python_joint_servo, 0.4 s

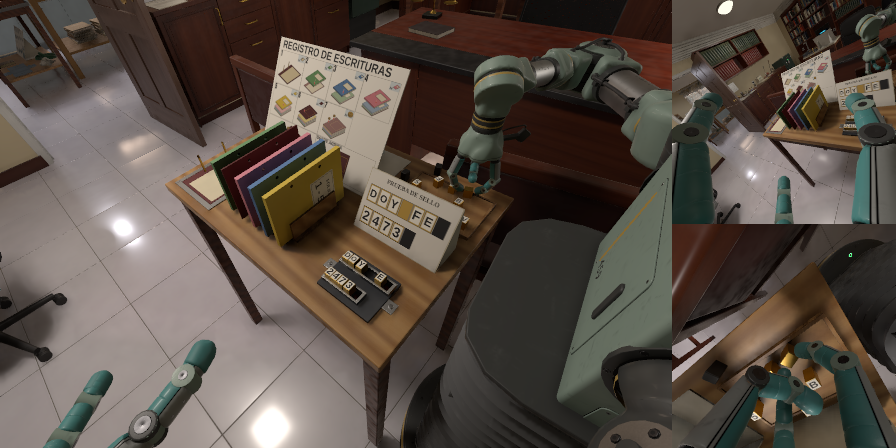R joints 77 65 -71 136 -131 123 102, 344 -287 890, 0 0 -100, -27 96 0, 33, tips 0 29 102, 19 11 147, -20 12 147. L joints 28 58 30 101 -89 99 -151, 434 389 1175, 54 -84 -7, -84 -54 -3, 142, tips 0 82 147, 71 -41 147, -71 -41 147. Torso joints 289. Camera 211 345 1411, 46 -51 -73, -80 -60 -8
right.servo_j([1.349, 1.133, -1.242, 2.366, -2.287, 2.141, 1.778])
right.gripper.move(0.033)
right.move_thumb(0.000, 0.029, 0.102)
right.move_index(0.019, 0.011, 0.147)
right.move_middle(-0.020, 0.012, 0.147)
left.servo_j([0.492, 1.007, 0.516, 1.768, -1.545, 1.720, -2.636])
left.gripper.move(0.142)
left.move_thumb(0.000, 0.082, 0.147)
left.move_index(0.071, -0.041, 0.147)
left.move_middle(-0.071, -0.041, 0.147)
torso.move(0.289)

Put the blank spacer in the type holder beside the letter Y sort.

right.servo_j([1.333, 1.134, -1.246, 2.367, -2.298, 2.127, 1.785])
right.move_index(0.019, 0.010, 0.147)
right.move_middle(-0.019, 0.011, 0.147)
